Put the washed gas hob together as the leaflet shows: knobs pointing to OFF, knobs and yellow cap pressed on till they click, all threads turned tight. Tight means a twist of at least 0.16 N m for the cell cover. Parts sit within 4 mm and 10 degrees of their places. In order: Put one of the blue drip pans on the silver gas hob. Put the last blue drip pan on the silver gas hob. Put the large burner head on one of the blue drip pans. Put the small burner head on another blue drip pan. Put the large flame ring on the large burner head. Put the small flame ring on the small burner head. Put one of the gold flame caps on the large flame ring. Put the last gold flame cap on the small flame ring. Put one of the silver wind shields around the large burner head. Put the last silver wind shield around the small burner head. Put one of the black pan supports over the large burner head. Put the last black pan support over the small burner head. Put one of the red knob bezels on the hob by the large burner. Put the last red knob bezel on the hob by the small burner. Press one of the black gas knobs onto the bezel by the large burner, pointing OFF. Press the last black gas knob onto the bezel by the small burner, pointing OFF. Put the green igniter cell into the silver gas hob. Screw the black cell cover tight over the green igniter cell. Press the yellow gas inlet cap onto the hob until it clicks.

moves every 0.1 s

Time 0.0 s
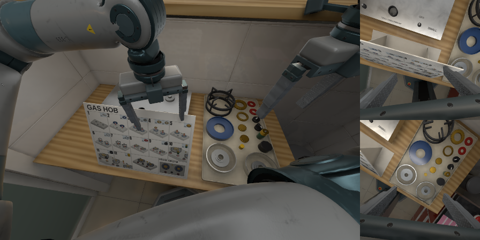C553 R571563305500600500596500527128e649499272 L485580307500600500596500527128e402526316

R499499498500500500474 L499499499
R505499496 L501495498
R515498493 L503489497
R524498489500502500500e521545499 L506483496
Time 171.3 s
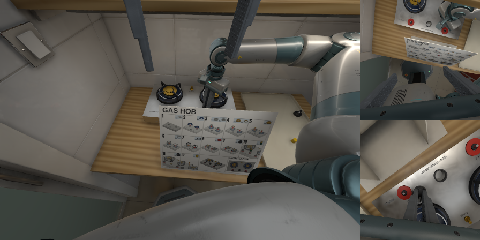C553 R532615357500600500431500572011e615541340 L506525299501600500596499527128e423478296

R433500500501474501500e441497532
R434500500501474501500
R434500500500474501500
R434501500500474501500
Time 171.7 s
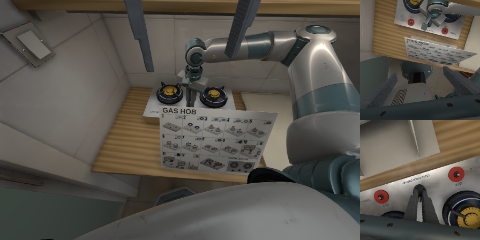C553 R511615358500600500413500549011e595541350 L506525298501600500596499527128e423478296

R434502500500475501500
R435504500501475501500
R439506500501477500500
R450507499501481500500e452503508
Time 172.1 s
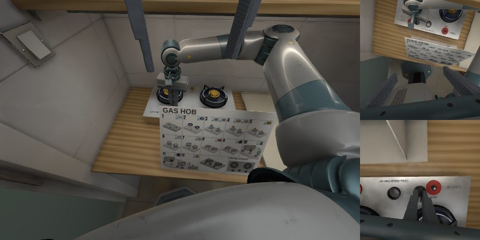C553 R491617358500600499403500523011e575542356 L506525298501600500596499527128e424478296

R463505499501486500500
R479503499500492501500
R490500499500496501500
hold
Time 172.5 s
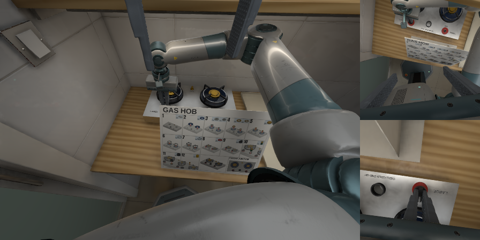C553 R482618358500600500401500511011e566542357 L506524298501600500596499527128e424478296

hold
hold
hold
R500502499
R501505499
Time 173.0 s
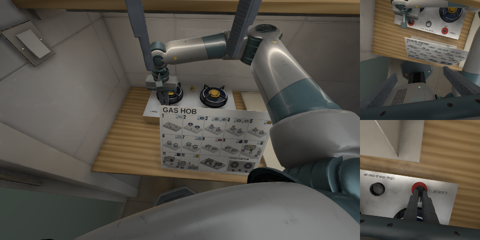C553 R481618358500600500401500510011e566542357 L506524298501600500596499527128e424478296

R501508499
R500509499
R500509499
R500509499
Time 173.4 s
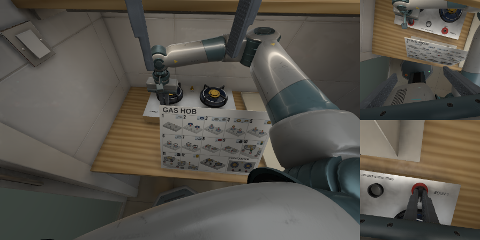C553 R482621358500600500401500510011e566544358 L506524298501600500596499527128e424478296

R500510499
R500510499
R500510499
R500513499
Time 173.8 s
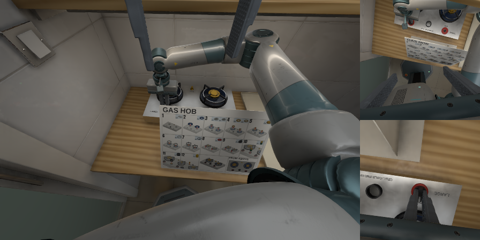C553 R481623359499600500401499510011e566545358 L506524299501600500596499527128e424478297

hold
hold
R501507499
R501502499
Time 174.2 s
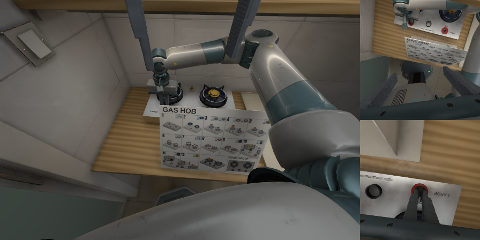C553 R481623359499600500401499510011e566546358 L506525299501600500596499527128e424479297

R501499499
R501496499
hold
hold
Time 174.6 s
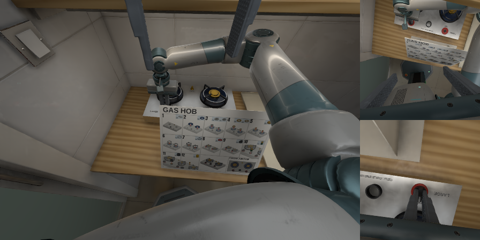C553 R482623358499600500401499510011e566545357 L506524298501600500596499527128e424478296

hold
R500496499500500500512
hold
hold
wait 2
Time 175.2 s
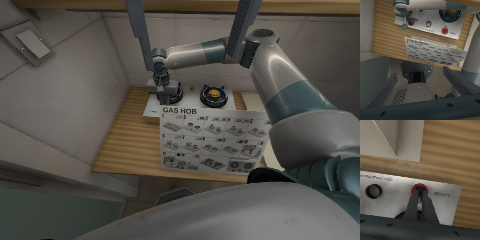C553 R482623358499600500401499510023e566545357 L506524298501600500596499527128e424478296

hold
R500498499
hold
R500496499
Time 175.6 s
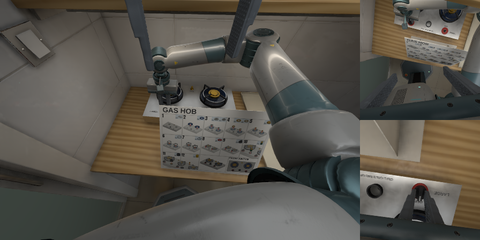C553 R482622358499600500401499510023e566545358 L506524298501600500596499527128e424478296

R500490499
R507481499500497500500
R519472500500493500500
R537471501500487500500
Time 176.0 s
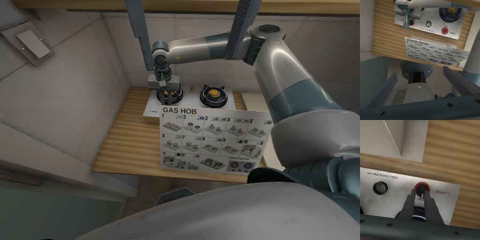C553 R485616358499600500400499506023e569542357 L506524298501600500596499527128e424478296

R554476502500483500500
R566484501500479500504
R572489502500477499500e567496482
R574492502500476499500e570496477
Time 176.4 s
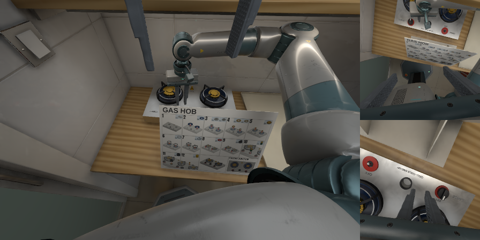C553 R505611359499600500401499483027e587540353 L506525298501600500596499527128e424479296

R574493502500476499500
R574494502500476499500
R574495502500476499500
R574496502500476499500
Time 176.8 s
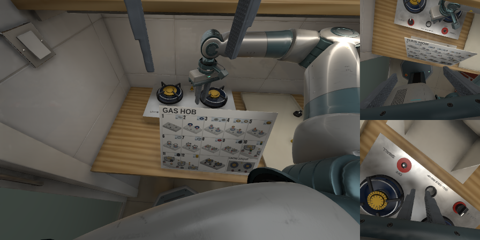C553 R530610361499600500410499457027e610540343 L506525298501600500596499527128e423479296

R574497502500476499500
R574498502500476499500
R574499502500476499500e554507454
R575501502500475499500e550506452
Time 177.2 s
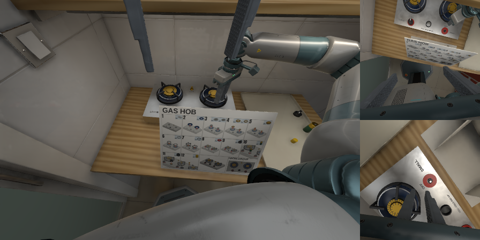C553 R554610362499600500424500435027e629543329 L506525299501600500596499527128e423479296

R574503502500475499500e545506452
R574506502500476499500
R573509502500476499500
R573511502500476499500
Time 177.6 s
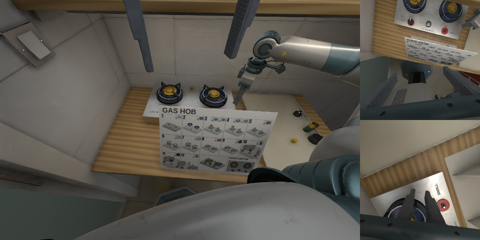C553 R578612363500600500445500417027e644545313 L506525299501600500596499527128e423479297

R573513502500476499500
R573513502500476499500
R573514502500476500500
R573514502500476500500
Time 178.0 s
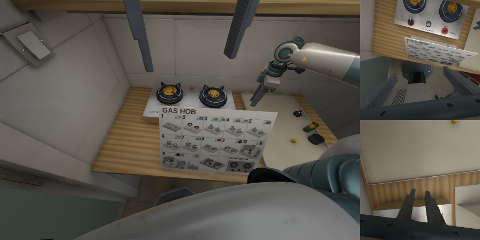C553 R601617364499600499469499405027e653549299 L506525299501600500596499527128e423479297

R573514502500476499500
R573514502500476499500
R573514502501476499500
R573513502501476499500
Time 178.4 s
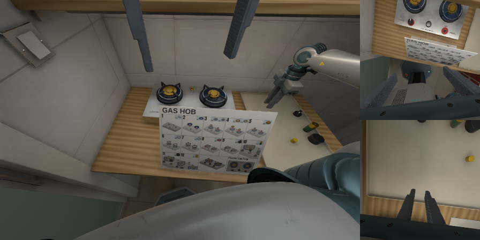C553 R625622365499600499495499400027e657550288 L505525299501600500596499527128e422479297

R573513501501476499500
R573513502500476499500
R572514502500476499500
R572514502500476499500
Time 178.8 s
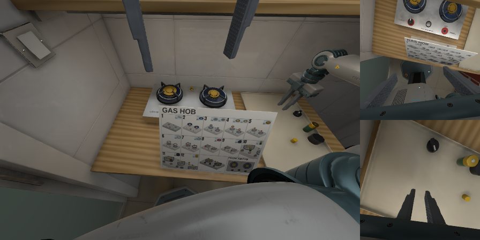C553 R648627366499600499522499402027e659550283 L505525299501600500596499527128e422479297

R572514502501477499500
R572513502501477499500
R570512502501477499500
R560510502501480499500
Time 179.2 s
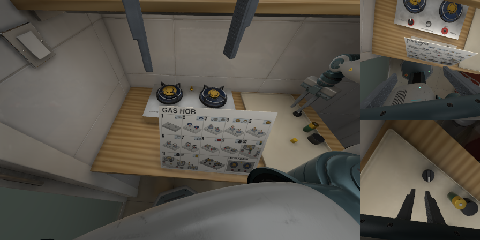C553 R672631367499600499546500411027e658551284 L505525299501600500596499527128e422479297

R547508502501484499500
R530505501501490499500
hold
hold
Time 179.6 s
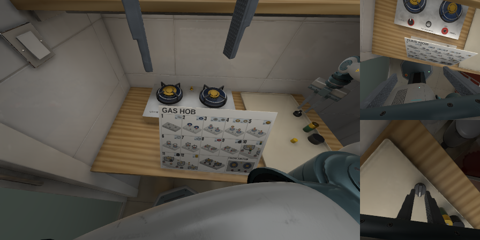C553 R682634367499600500556500417027e657551287 L505525299501600500596499527128e422479297

R501499500500499499500
hold
hold
hold
